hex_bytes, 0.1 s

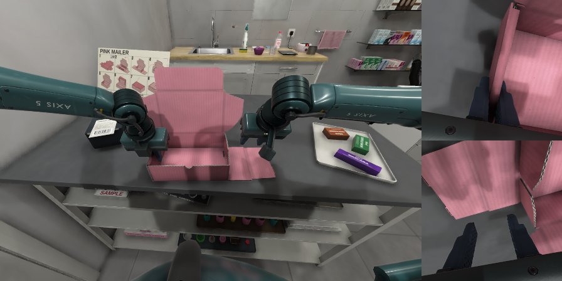R 125 297 366, -9 87 48, -100 -9 -3, 42. L -174 352 350, 0 97 25, 100 0 1, 9. Camera 393, 0 63 78, 100 0 0

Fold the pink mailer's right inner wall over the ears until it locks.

7EA6D28488297D17F0804800800800800800800FFF
